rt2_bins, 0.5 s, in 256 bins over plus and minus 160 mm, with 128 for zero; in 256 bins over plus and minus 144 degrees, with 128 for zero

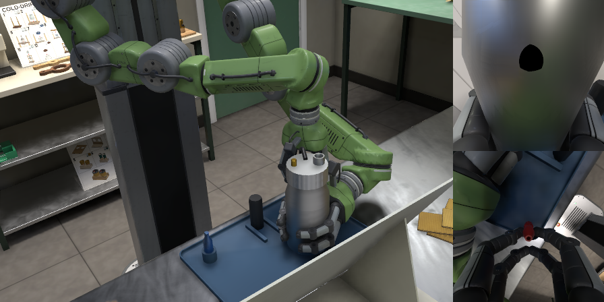R 505 133 43, 1 0 -100, -84 -54 0, 11, tips 19 -13 146, 18 14 145, -18 6 145, -18 -4 146. L 642 1 49, 22 -97 -13, -98 -22 0, 31, tips 18 26 143, 18 -21 144, -18 -21 143, -18 22 143. Base. Camera 1205 -391 638, -78 38 -50, 48 87 -9

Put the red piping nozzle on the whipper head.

0 133 123 182 128 128 136 255 128 128 128 128 128 128 128 128 128 128 128 128 128 128 128 128 128 128 224 128 128 128 128 128 128 128 128 128 128 128 128 128 128 128
